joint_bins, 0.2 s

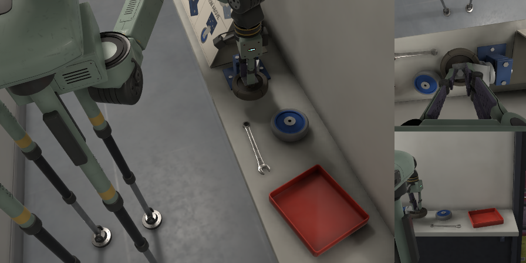R joints -63 104 67 127 65 99 118, 568 -27 108, 0 0 -100, 13 99 0, 21. Torso joints 618. Camera 333 -761 863, 5 62 -78, 96 -25 -13

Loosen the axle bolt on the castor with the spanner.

128 127 128 128 128 129 188 44 128
